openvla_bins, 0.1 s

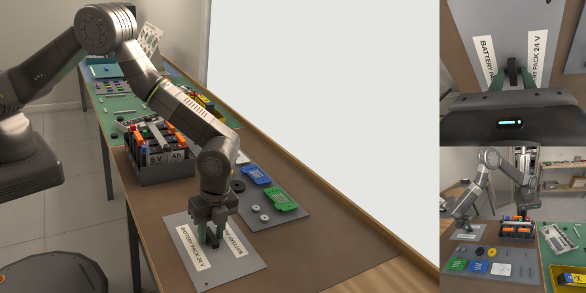R -22 222 773, -7 87 48, 89 -16 42, 37. Base. Camera 1433, 8 -87 -48

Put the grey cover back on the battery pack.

128 128 128 128 128 128 0 128 128 128
